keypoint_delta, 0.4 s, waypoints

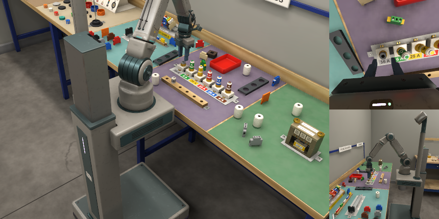R 124 881 1578, 1 100 1, 56 0 -83, 40. Base. Camera 968, 2 62 79, 100 -3 0

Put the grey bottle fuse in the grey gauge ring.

R467467404497500499503500503 B500500500
